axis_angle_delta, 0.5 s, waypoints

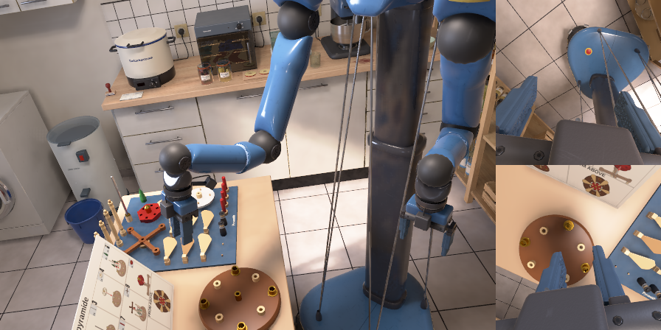R 606 -242 274, 19 -2 -98, -13 -99 0, 34. L 220 235 191, 0 0 -100, 0 -100 0, 94. Base. Camera 1005 470 1008, -56 -60 -57, -65 75 -14

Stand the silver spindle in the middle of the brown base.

right position: -3.7 -19.0 -1.1; rotation: -0.10 0.25 -0.96 10.3
base: 0.0 0.0 0.0
